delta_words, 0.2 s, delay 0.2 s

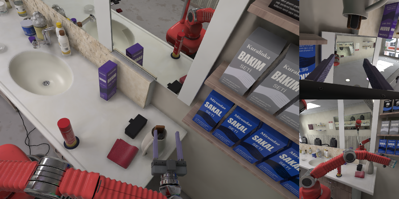R 189 686 360, -2 -5 100, -100 -1 -2, 84. Camera 1853, 13 78 61, 99 -17 0

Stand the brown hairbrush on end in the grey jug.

R up 11 near 11 tipaway 0
